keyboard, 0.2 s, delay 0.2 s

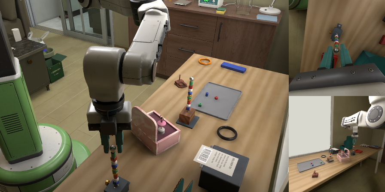R -76 455 449, 1 100 1, 100 -1 3, 22. Base. Camera 1413, 0 56 83, 100 0 0

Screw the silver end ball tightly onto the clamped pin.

> q24
